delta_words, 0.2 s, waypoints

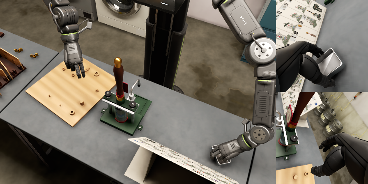R -209 713 626, 0 100 0, 23 0 -97, 49, tips 13 8 105, 20 70 106, 6 70 105, -9 33 56, -18 33 50. L 366 964 389, 0 100 0, 98 0 21, 68, tips 12 1 105, 20 -79 106, 5 -79 105, -8 -34 56, -18 -33 50. Base. Camera 985, 2 81 59, 100 -2 0

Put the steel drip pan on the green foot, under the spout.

R right 0t500500500i500500500m500500500r500500500l500500500 L down 1 close 5t500497500i500502500m500503500r500500500l500500500
